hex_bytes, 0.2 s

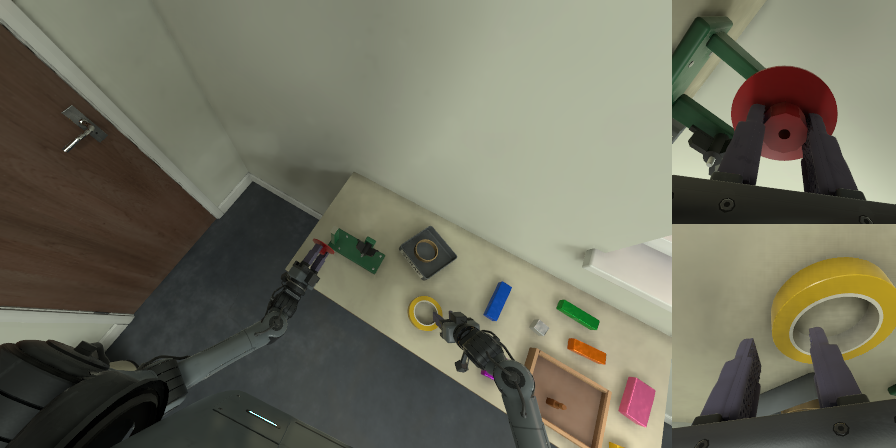R 350 878 30, -3 92 40, -100 0 -7, 42. L -51 827 235, 53 0 85, -45 -85 28, 33. Base. Camera 931, 0 93 37, 100 0 0

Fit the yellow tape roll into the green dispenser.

7F67FE90A8008008008E1800800800800800800C64800800800
